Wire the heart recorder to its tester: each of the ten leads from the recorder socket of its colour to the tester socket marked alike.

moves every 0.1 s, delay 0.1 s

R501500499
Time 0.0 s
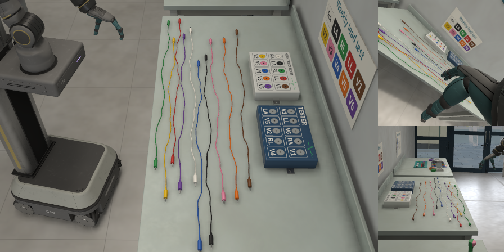C547 R427706562500600500598500479081t513490603i518589604m503590605e325651581

Rm500499500
Ri498500500m500484499
Ri496500500m500463488
Ri496500500m501453468
Ri497500500m502464463
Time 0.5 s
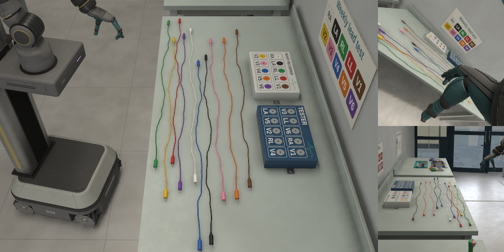C547 R427706562500600500598500479069t513490603i515589604m504553593e325651581

Rm501483473
Rm501496488
Rm500498494
Rm500500495
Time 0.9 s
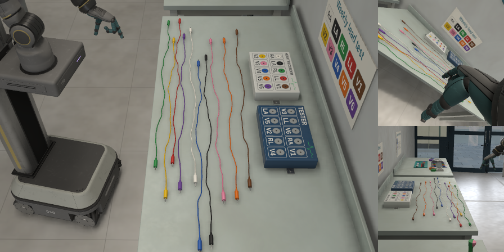C547 R427706562500600500598500479061t513489603i513589604m505537566e325651581

Rm500500497
hold
R500499500e499505500
Re499509500
Re499513500
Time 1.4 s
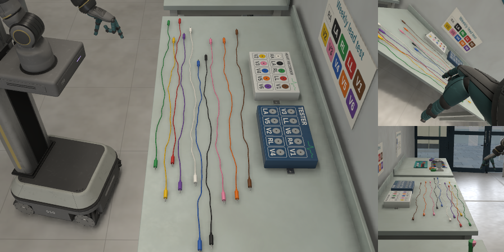C547 R427706562500600500598500479061t513489603i513589604m505537563e324652581

R501499499e499515500
Re499518500
Re500520500
Re500522500
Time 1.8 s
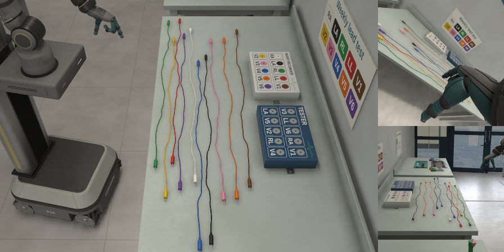C547 R427706562500600500598500479061t513489603i513589604m505537563e324657581

Re500524500
Re501526500
Re502527500
Re503527500
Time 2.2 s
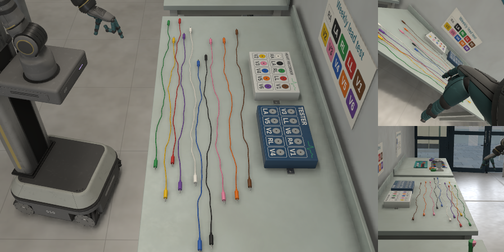C547 R427706562500600500598500479061t513489603i513589604m505537563e324665581

Re503527499
Re504527499
Re505527499
Re506527499
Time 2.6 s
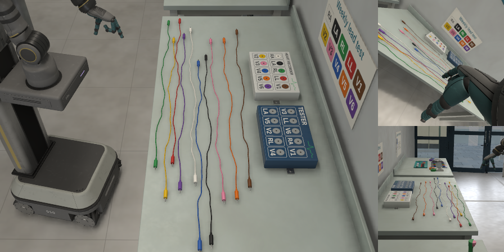C547 R427706562500600500598500479061t513489603i513589604m505537563e325674581

Re506527499
Re507527499
Re508526499
Re508526499
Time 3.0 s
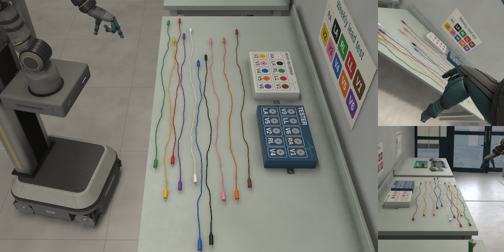C547 R427706562500600500598500479061t513489603i513589604m505537563e328682580

Re509525499
Re509523499
Re508520499
Re507517499
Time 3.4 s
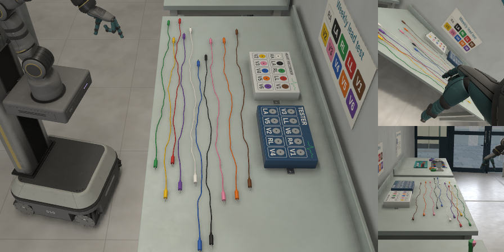C547 R427706562500600500598500479061t513489603i513589604m505537563e331690580

R500501499e506514499
Re505512499
hold
hold
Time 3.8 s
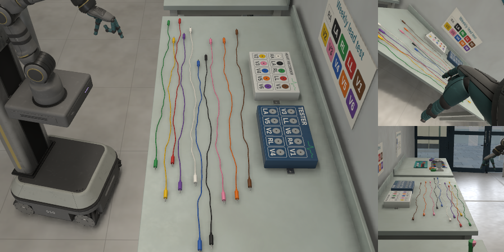C547 R427706562500600500598500479061t513489603i513589604m505537563e332694580

hold
hold
R501501500
B505498502
B514495504
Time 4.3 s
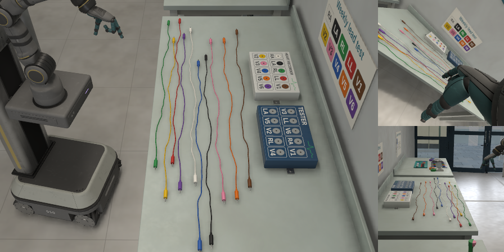C547 R427706562500600500598500479061t513489603i513589604m505537563e333694580

B525491508
B535487511
B543484514
B551482516
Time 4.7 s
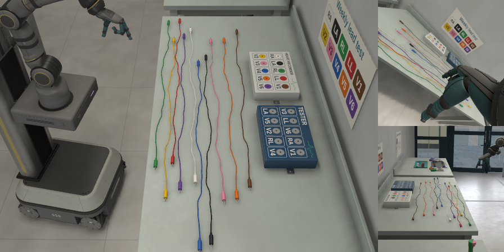C547 R439706557500600500598500481061t513489603i513589604m505537563e344694572

B557480518
B563478520
B567476521
B570475522
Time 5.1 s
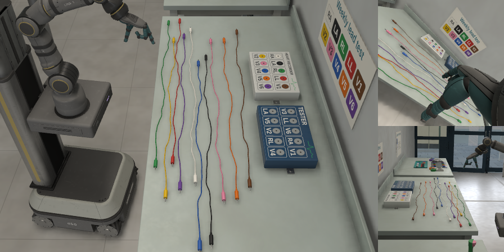C547 R462706550500600500599500487061t513489603i513589604m505537563e366694560

R501500499 B571475522
B570475523
B568476522
B564477521
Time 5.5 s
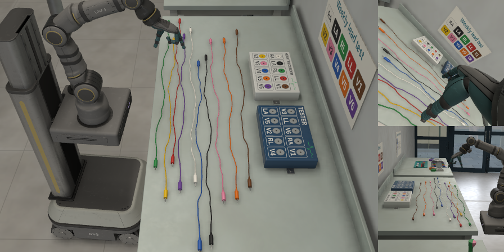C547 R489706542500600500600500493061t513489603i513589604m505537563e393694547

B560479519
B553481517
B546483514
B537486511
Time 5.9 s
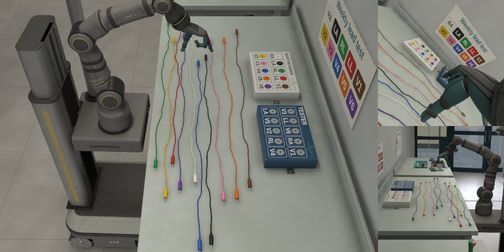C547 R513706537500600500600500498061t513489603i513589604m505537563e414694538

B528490509
B517494506
B508497503
hold
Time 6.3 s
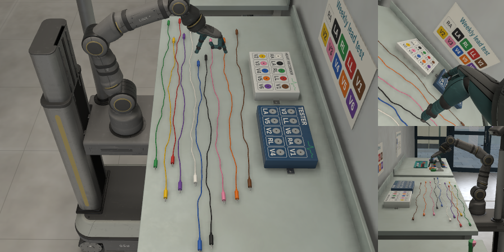C547 R519706536500600500600500500061t513489603i513589604m505537563e423694534

hold
hold
hold
R503505510502501499500t500503501i500498501
R505510524503503498500t500508501i500492501
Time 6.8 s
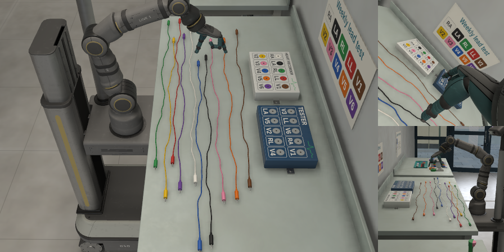C547 R519707537500600500600500499060t513490603i513589604m505537563e422694534

R509518543506505496500t500510498i500489497
R512525557508506494500t500512492i500488491
R514529567510507493500t500511487i500492488
R515531571511507493500t500510488i500492488
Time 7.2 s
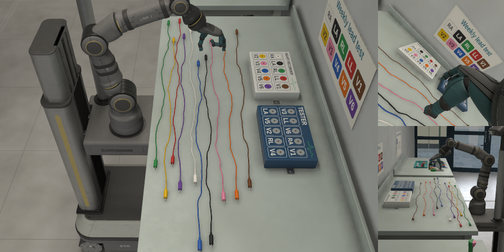C547 R521712550505600506600496494040t513503600i513574600m505537563e421695536

R516530573511507494500t500512493i500490494
R517530574511506494500t501511497i501489497
R519528574511505495500t501510499i501490499
R521525574511503495500t501509500i500495500
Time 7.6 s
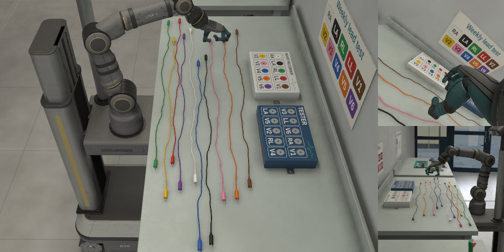C547 R527723577513597518598489485019t514517591i514561592m505537563e424694539

R523523574512502497500t501506500i501495500
R525520574512500498500t499497500i500499500
R526518574512499500500t500498499i501494498m500500498
R528515574512498501500t500499500i500498500m500500499
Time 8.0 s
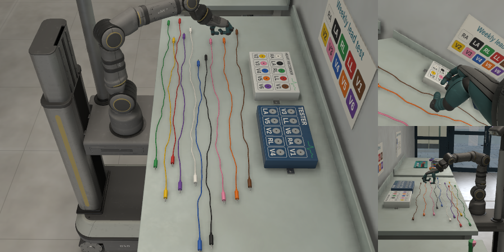C547 R535730602516594529598489482014t514520591i514557591m505537562e439693542

R530512573512497502500t501503500
R532511572512496503500t500501500i500500501m500500501
R533513571511496503500t500504499i501496499m500500499
R532518567510496504500t500502500i500499500m500500501
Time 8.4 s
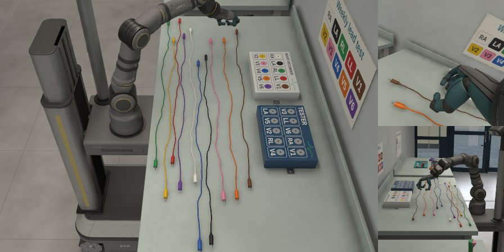C547 R544733626511590541599495485011t514522590i515555591m505536562e461699548

R527526559508497504500t500502499i500498499
R522534547507497503500t500501500i499502500
R515543534
R509548523t500500501
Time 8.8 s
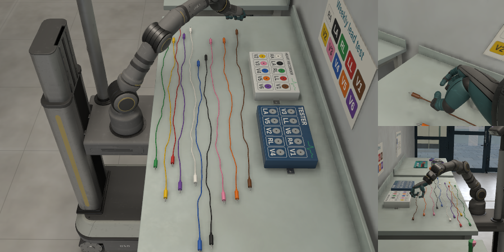C547 R551743643506587549599500488009t514524590i515555591m505536562e474709559

R505544513t500499500
R502535508
R501523504
R501514502
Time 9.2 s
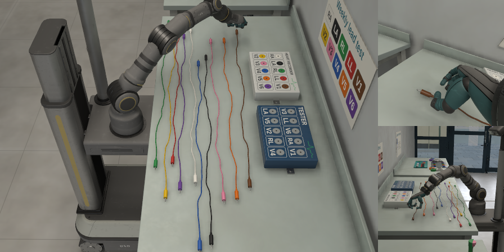C547 R552755647506587550599500488010t514524590i514555591m505536562e476712562

hold
R500503499
R500500499
hold
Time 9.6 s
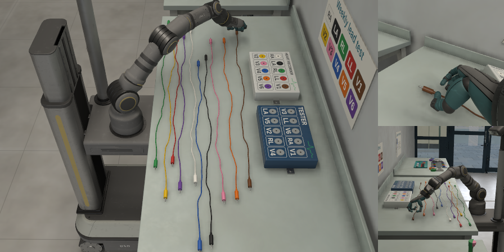C547 R552758648506587549599500488010t514523590i514555591m505536562e476713562

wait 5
R500499498
hold
hold
hold
hold
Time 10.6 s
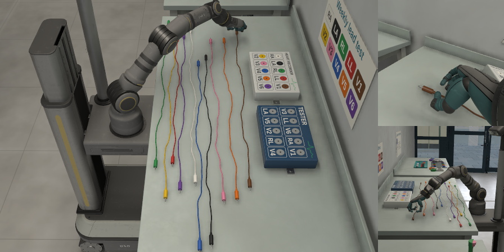C547 R552758647506587549599500488010t514523590i514555591m505536562e476713562

R502504505500497500500t500501500i500499500
R504510511500494500500t501504499i501496499m500500499
R505515515500492500500t500501500i500499500m500500499
R505517513500493501500t501504499i501496499m500500499
R503516509501495500500t500499500i500499500m500500501
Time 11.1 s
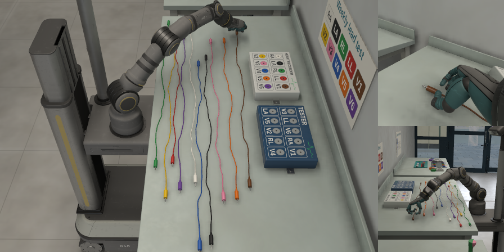C547 R553762652502587549600500496005t515526590i515552591m505536562e479717564

R502514505t500502499i500497499m500500499
R501510502t500502501i500497501m500500501
R501506500500500500500t500503501i500496501
Rt500503501i500496501
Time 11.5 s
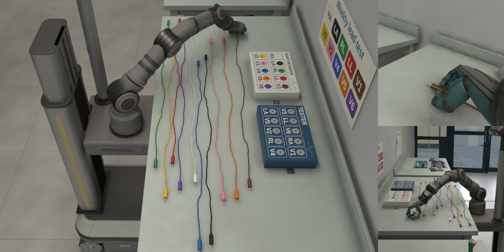C547 R553766653501586550600500497002t515528590i515550591m505536562e480718565

R500501499t500503500i500499500
Rt500501499i500498499
Rt500505497i501494497m500500498
Rt501507496i502491495m500500497
hold
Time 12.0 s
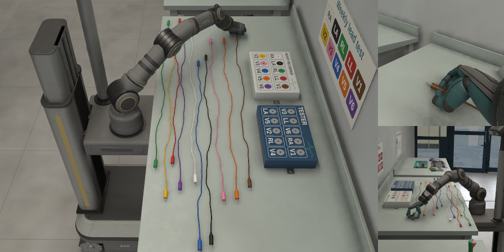C547 R554766653501587550600500497001t515529590i516549592m505536560e480718565

Rt501509496i502491495m500500497
Rm500500497
R500494500
R500483499m500500497
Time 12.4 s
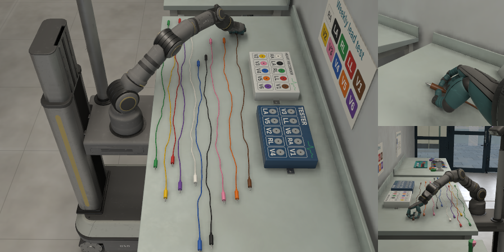C547 R553766653501587550600500497001t515529590i517548592m505536557e480718565

R501471496499499500500t500508497i500492496
R503463490497498499500t500505498i499495498m500500497
R506463477491497497500t500504498i500496498
R511467460484494495500m500501498
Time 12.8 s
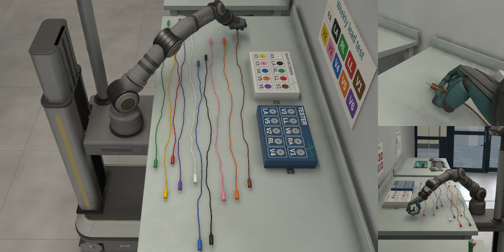C547 R554756651501588547600499499001t515529590i515549592m505536554e479717564

R514473445477492492500
R517479434473491491500
R517483430471490491500
R518484428470490491500
